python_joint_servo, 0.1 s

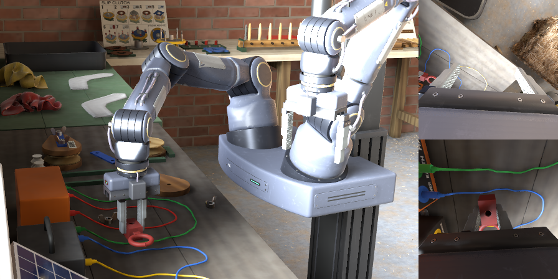R joints -25 85 33 41 -52 77 -35, 548 168 77, 0 0 -100, -100 2 0, 30. L joints 7 -14 -18 114 -24 72 4, 260 402 286, 0 0 -100, -39 92 0, 110. Torso joints 524. Base. Camera 1042 1470 695, -44 -85 -29, -89 45 3
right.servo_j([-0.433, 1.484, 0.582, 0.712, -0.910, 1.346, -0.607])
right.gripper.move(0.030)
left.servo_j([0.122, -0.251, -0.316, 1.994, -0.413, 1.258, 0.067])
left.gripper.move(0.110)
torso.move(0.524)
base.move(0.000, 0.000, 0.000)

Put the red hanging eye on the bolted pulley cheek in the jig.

right.servo_j([-0.368, 1.336, 0.630, 0.891, -0.921, 1.372, -0.547])
right.gripper.move(0.000)
left.servo_j([0.123, -0.250, -0.317, 1.998, -0.414, 1.253, 0.068])
torso.move(0.526)
